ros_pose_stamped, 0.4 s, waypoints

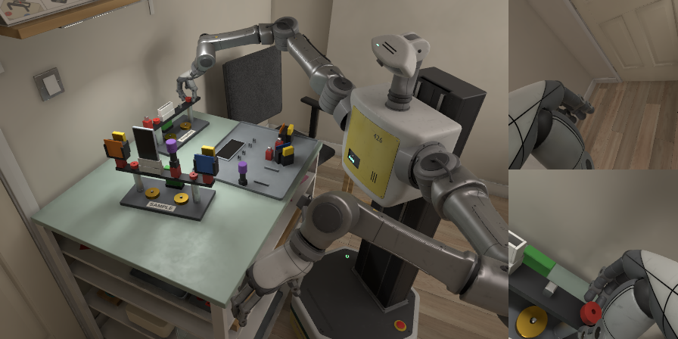R 499 -766 137, -2 0 -100, 62 -79 -1, 30, tips 15 26 134, 25 74 135, 7 72 135, -10 43 71. L 603 338 233, 0 0 -100, -100 0 0, 104, tips 9 10 133, 25 -112 135, 6 -113 135, -11 -113 131. Base. Camera 785 713 872, -30 -74 -61, -93 38 0
right_pose: {position: {x: 0.4989, y: -0.7656, z: 0.1367}, orientation: {x: -0.945, y: -0.328, z: 0.008, w: 0.005}}
right_gripper: {position: 0.0302}
right_thumb: {thumb_x: 0.0146, thumb_y: 0.0264, thumb_z: 0.1338}
right_index: {index_x: 0.0254, index_y: 0.0740, index_z: 0.1351}
right_middle: {middle_x: 0.0068, middle_y: 0.0717, middle_z: 0.1351}
right_ring: {ring_x: -0.0104, ring_y: 0.0435, ring_z: 0.0710}
left_pose: {position: {x: 0.6034, y: 0.3381, z: 0.2332}, orientation: {x: 0.707, y: -0.707, z: -0.001, w: 0.000}}
left_gripper: {position: 0.1037}
left_thumb: {thumb_x: 0.0088, thumb_y: 0.0099, thumb_z: 0.1331}
left_index: {index_x: 0.0249, index_y: -0.1124, index_z: 0.1349}
left_middle: {middle_x: 0.0065, middle_y: -0.1126, middle_z: 0.1353}
left_ring: {ring_x: -0.0113, ring_y: -0.1132, ring_z: 0.1313}
base: {forward: 0.0000, left: 0.0000, turn_left: 0.000}

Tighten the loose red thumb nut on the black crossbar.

right_pose: {position: {x: 0.5001, y: -0.7671, z: 0.1388}, orientation: {x: -0.896, y: -0.444, z: 0.001, w: -0.001}}
right_gripper: {position: 0.0048}
right_thumb: {thumb_x: 0.0194, thumb_y: 0.0664, thumb_z: 0.1177}
right_index: {index_x: 0.0232, index_y: 0.0548, index_z: 0.1292}
right_middle: {middle_x: 0.0058, middle_y: 0.0535, middle_z: 0.1272}
right_ring: {ring_x: -0.0104, ring_y: 0.0436, ring_z: 0.0690}
left_pose: {position: {x: 0.6035, y: 0.3382, z: 0.2332}, orientation: {x: 0.707, y: -0.707, z: -0.001, w: 0.000}}
base: {forward: 0.0001, left: 0.0000, turn_left: 0.000}
